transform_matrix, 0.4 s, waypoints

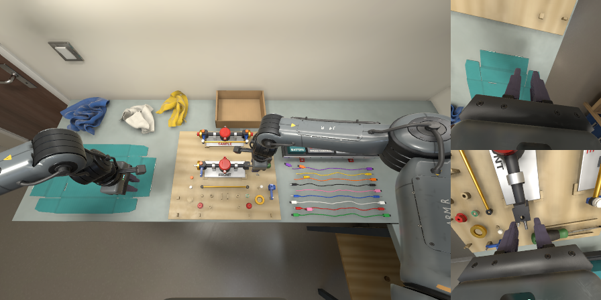R 454 -131 75, 0 0 -100, 100 -1 0, 34. L 348 331 172, 0 0 -100, -100 1 0, 23. Base. Head 0 66. Camera 219 0 769, 41 0 -91, 0 -100 0
right matrix: 0.010 1.000 -0.002 0.454 1.000 -0.010 0.000 -0.131 0.000 -0.002 -1.000 0.075; gripper: 0.034
left matrix: -0.005 -1.000 -0.004 0.348 -1.000 0.005 -0.004 0.331 0.004 0.004 -1.000 0.172; gripper: 0.023
base: 0.000 0.000 0.000
head: -0.002 1.152

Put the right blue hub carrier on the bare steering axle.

right matrix: 0.010 1.000 -0.002 0.450 1.000 -0.010 0.001 -0.137 0.001 -0.002 -1.000 0.098
